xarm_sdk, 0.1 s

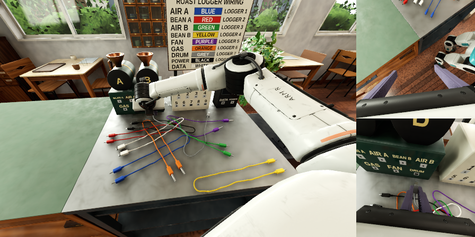R 677 -183 890, 57 -23 -79, -38 -92 0, 16. L 327 392 1021, 16 -20 -97, -77 -64 0, 128. Base. Head -29 40. Camera 144 -41 1302, 67 -37 -64, -49 -87 0
right.set_servo_cartesian([676.7, -183.4, 890.2, -179.8, -37.9, -22.7])
right.set_gripper_position(105)
left.set_servo_cartesian([327.4, 392.1, 1020.9, 179.9, -15.0, -50.3])
left.set_gripper_position(850)
base.move(0.0, 0.0, 0.0)
head.move(-29.0, 40.1)

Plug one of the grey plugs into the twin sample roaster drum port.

right.set_servo_cartesian([692.3, -186.3, 891.2, -179.8, -37.9, -22.7])
right.set_gripper_position(0)
